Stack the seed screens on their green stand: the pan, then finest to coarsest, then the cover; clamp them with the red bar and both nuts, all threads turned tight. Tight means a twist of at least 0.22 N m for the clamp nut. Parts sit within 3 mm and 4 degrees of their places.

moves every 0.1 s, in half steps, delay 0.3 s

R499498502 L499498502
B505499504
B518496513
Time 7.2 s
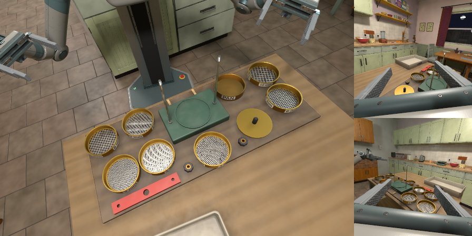C558 R383596368590507458457507410128e324648459 L568594376451507413414477546128e575635501

B533493523
B543491529
B543491529
B534493524
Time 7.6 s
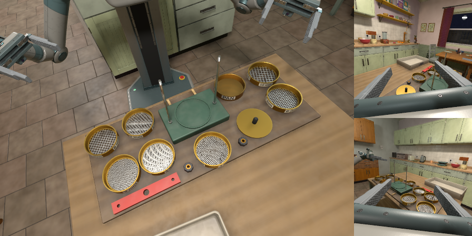C558 R386595363591507460460506409128e325648454 L571593376453507412413477544128e575635500

B517496513
hold
hold
hold
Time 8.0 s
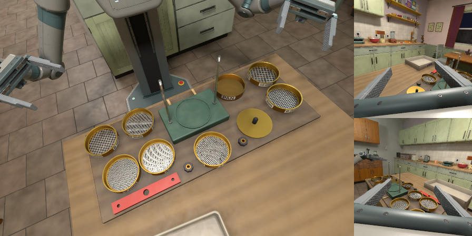C558 R398596340594507468467508406128e330648426 L581595367460508409410476537128e575635494

hold
hold
hold
hold
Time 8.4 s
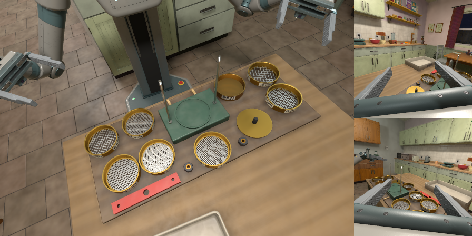C558 R398595343594507468467507406128e330648426 L581594370460507408410477537128e575635495

hold
hold
hold
R514510497501500506460 L493510503507498497460
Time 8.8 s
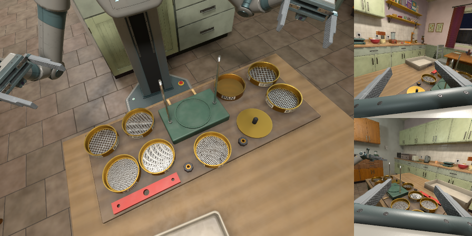C558 R398596342594507468467507406128e330648425 L581594369460507408410476537128e575635494

R533522493503498514460 L485522505513498494460
R556536487505498522460 L477538506523496491460
R572548480505498529460 L470550506529496488460
R585558476506496535460 L466560509533494486460
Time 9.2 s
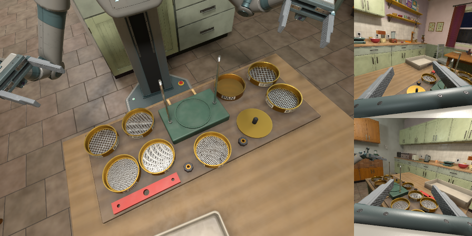C558 R399597341594509468467507406098e330648425 L580595369461509408410476536101e575635494

R590564475507496538477 L462566511537494484478
R593568475507496540500e509472406 L462568511540492483500
R595570476507496540500e524474397 L461568513540492483500
R595568476507496540500e540476390 L461570513541492484500
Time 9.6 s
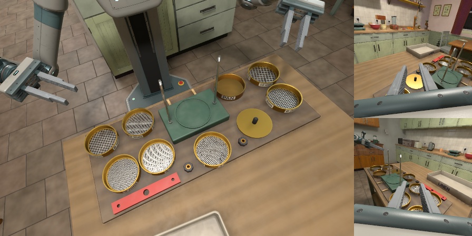C558 R413606337592527471468504405027e328645417 L575605370465528411407477529026e579630500

R593568475509494542500e556476388 L461568513541494484500
R593566475509494542500e573478388 L461568515540494483500e528468464
R593564475509494542500 L461566515540494483500
R595564476507494540500 L462566518539492485500
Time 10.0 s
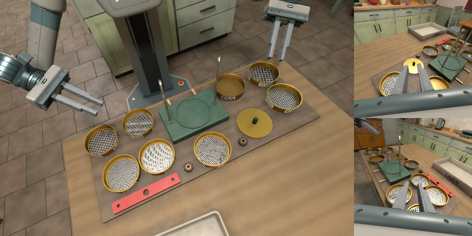C558 R430618333583550475471501404026e331641400 L568618372474553419404481519026e585622502

R593562475507494540500 L463564516540492483500
R593562475510492540500 L462564518540492483500
R592558476510492540500 L462562518540492483500
R584554478509492537500e620474433 L463556516536494485500
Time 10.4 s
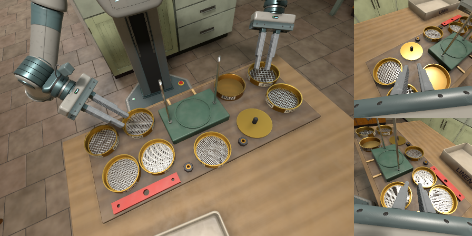C558 R447630328569570481474499403026e345637381 L561630374483573434401487511026e590617494

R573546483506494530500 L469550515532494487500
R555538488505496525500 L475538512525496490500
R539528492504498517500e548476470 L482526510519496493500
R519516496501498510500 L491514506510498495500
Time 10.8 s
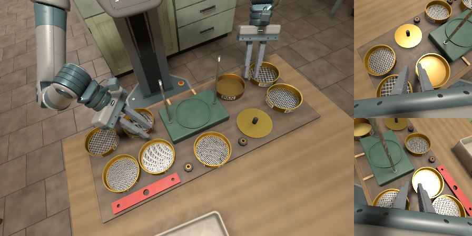C558 R463641323551586489480500402026e366632366 L555641377494588453400496504026e590618480

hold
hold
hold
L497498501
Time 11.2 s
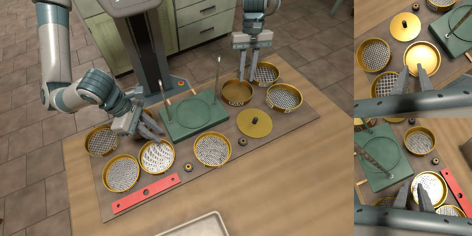C558 R470646321542591492481500402026e377628360 L553646378499593462400500502026e588621472

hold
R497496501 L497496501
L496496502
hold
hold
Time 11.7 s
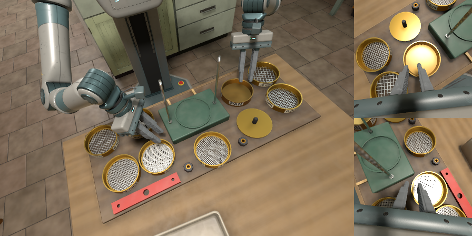C558 R470646321542591492481500402026e377628360 L553646378499593462400500502026e588621471

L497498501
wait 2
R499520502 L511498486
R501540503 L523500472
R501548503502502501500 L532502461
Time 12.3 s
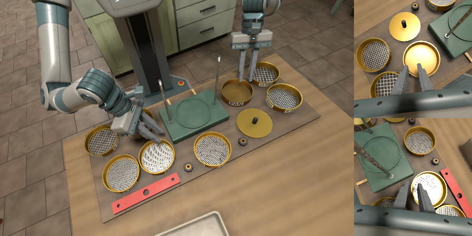C558 R470646321542590492481500402026e376628360 L552646378499593462400500502026e588621471

R500536500 L534506462
R499520502 L525518473
L510532488
L501538498501500498500
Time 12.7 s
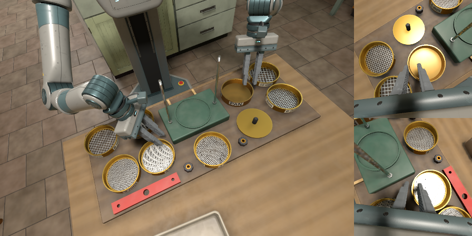C558 R470652321541591492481500402026e376630362 L557647373499593462400500502026e588620469

L497530501
L499516502
hold
L499500502
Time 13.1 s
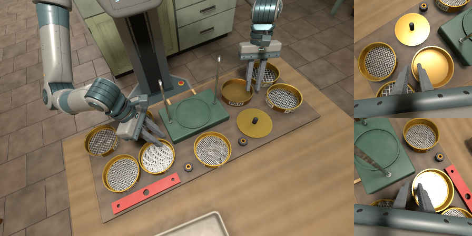C558 R470654322541591492481500402026e375631363 L559652370499593463400500502026e587621469

hold
hold
R499498502499500497474 L497498501500500500474
hold
R499498502500500500500
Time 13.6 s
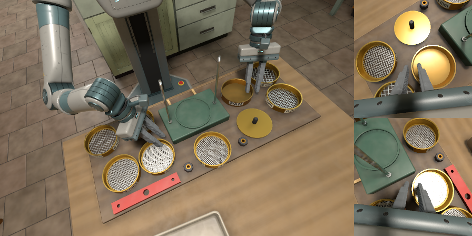C558 R470654322541591492481500402026e375631363 L559654370500593463400500502026e587622469

hold
hold
hold
R497498501 L498478503500496500500
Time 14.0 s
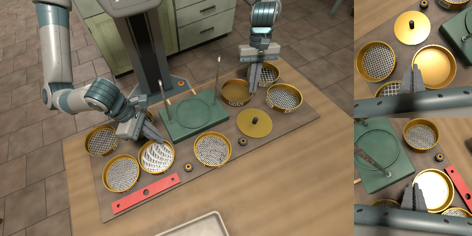C558 R470654322542591492481501402004e375631363 L559654370500593463400500502004e587622469

L497456505502492501500
L494426513505482503500e513470461
L486410522511474505500e532440451
L468410541517468506500e542416446
L448424557522466510500e540410445
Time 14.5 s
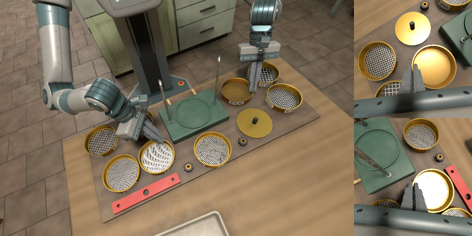C558 R470654322542591492481501402004e375631363 L559651371501593463400501500004e587621468

L427448565525464509500e529420440
L409470563525464509500e514434431
L392486552521462504500e497446410
L381496537518460502500e479456389
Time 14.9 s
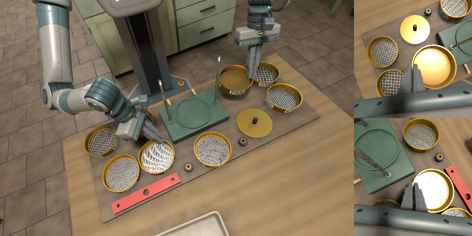C558 R470654322542591492481501402004e375631363 L554637376503596472402498482004e593609459

L374500514509460497500e462462368
L377502491502460494500e445460357
L386504466492462490500e435452355
L401506447484464487500e429440363
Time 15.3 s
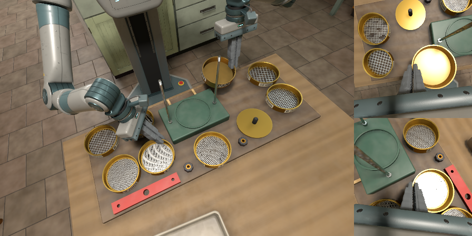C558 R470654322542591492481501402004e375631363 L537633386506599485409499459004e594599445

L418510428480464487500e428432377
L435512417480464487500e428428391
L457518412480466490500e440432416
L476520415484470492500e455434437
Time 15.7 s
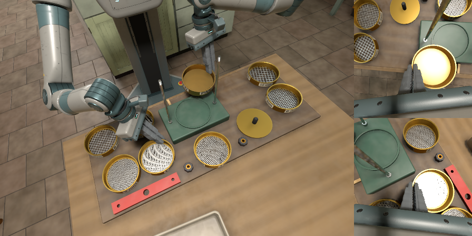C558 R470654322542591492481501402004e375631363 L517635381516598485421504438004e583591418

L493522431489476495500e471446460
L501520451492482497500e485458476
L505512474e490478489
L503504492e501488498
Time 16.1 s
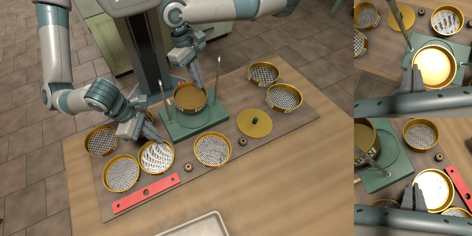C558 R470654321542591492481501402004e375631363 L508638365528594479436502423004e571578401

L500498500
hold
hold
hold
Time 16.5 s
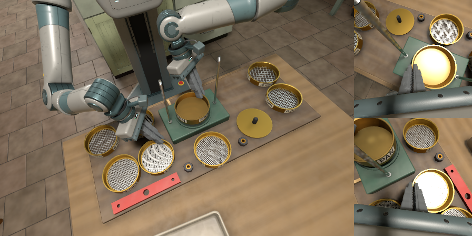C558 R470654321542591492481501402004e375631363 L508641359531593479443501418004e568573398

hold
L501498503
L502498504
hold
L501496503
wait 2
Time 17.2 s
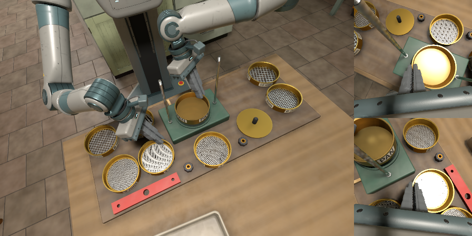C558 R470654321542591492481501402004e375631363 L508642359531593479443500418004e568572398

L499508502
L499516502499498502500
L499522502
L499516502
L501510503
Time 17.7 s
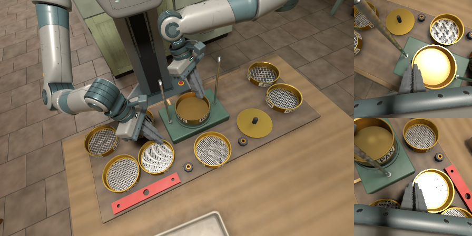C558 R470654321542591492481501402004e375631363 L509642359531593479443500418004e568573398

hold
hold
L499498502
hold
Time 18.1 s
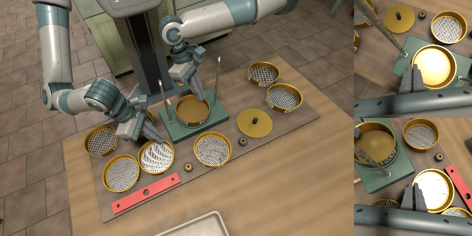C558 R470654321542591492481501402004e375631363 L509646359530593479443500418004e568575398

L499500502500500500522
hold
hold
hold
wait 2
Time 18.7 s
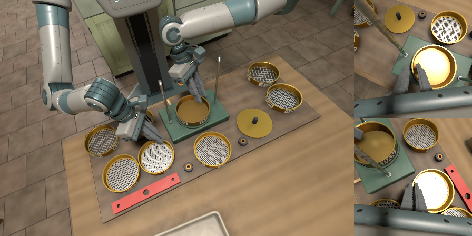C558 R470654321542591492481501402004e375631363 L509646359530593479443500418026e568575398

R506482494 L501478503e501470496
R517468485 L506462506500502500500e505442496
R540452468498504499500 L529460526500506500500e528442519
R560448456498506499500 L555472548500510500500e557464549
R583444446497508501500 L581486562500514500500e583480578
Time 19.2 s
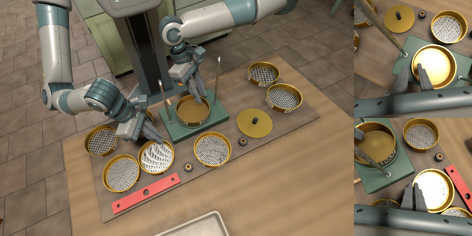C558 R470654321542591493481501402004e376631362 L509645359530593479443500418026e568574398

R595442445497510501500 L598496562500516500500e593488599
R603438455497510501500 L610502550498516499500e595492614
R605434471498510499500 L615506536498516499500e586492621
R605434499498510499500 L616510513498516499500e576504621
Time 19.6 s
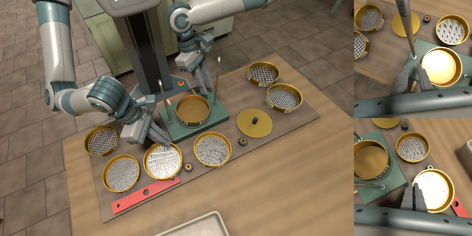C558 R480646314542591492478501402004e386624356 L517640365529593477439500421026e577566405

R601434525498510499500 L615512492499516497500e564510614
R586440558497510501500e568460494 L612514468499516497500e545506592
R566448586498510499500e540462490 L608514451499516497500e532500571
R542460608498508499500e512474489 L602512438497516498500e522496550
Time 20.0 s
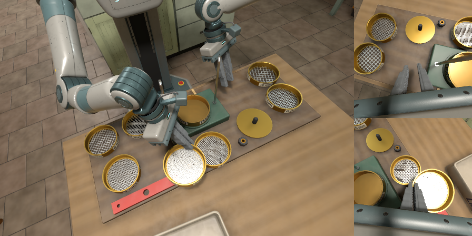C558 R499635308540591489472501404004e406614351 L537641372527593473431499427026e593565426

R522470620499508497500e497476486 L596508433497516498500
R504484626501508498500e485476483 L589506436497514498500
R491494628501508498500e480476482 L578506443497512498500
R479508627502508501500e478484486 L560508456497510498500
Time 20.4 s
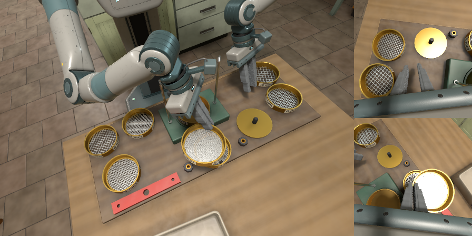C558 R512626321540591485466500406004e415608350 L557644364525592471424500435026e600565441

R473520623502508501500e479488489 L542508468
R468536608502508501500e482504498 L523504484498504499500
R469548587502506501500e483526508
R476552559503504499500e486536515
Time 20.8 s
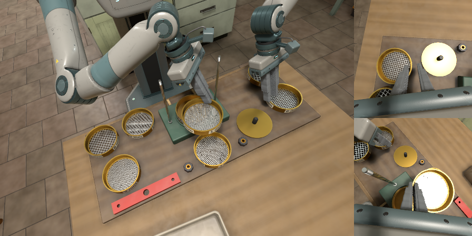C558 R512625343539590483461499408004e412604347 L572646354523592468419500441026e602564444

R485544531500504500500
R492526512500502500500
R495512504
hold
